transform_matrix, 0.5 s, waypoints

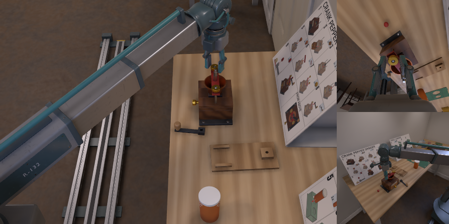R 644 -605 151, 0 0 -100, -52 -85 0, 34. Camera -441 -549 1096, 68 7 -73, 3 -100 -7
matrix: 0.853 -0.523 -0.003 0.644 -0.523 -0.853 0.003 -0.605 -0.004 -0.001 -1.000 0.151; gripper: 0.034

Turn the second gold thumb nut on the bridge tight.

matrix: 0.813 0.582 -0.004 0.644 0.582 -0.813 -0.001 -0.606 -0.004 -0.001 -1.000 0.151
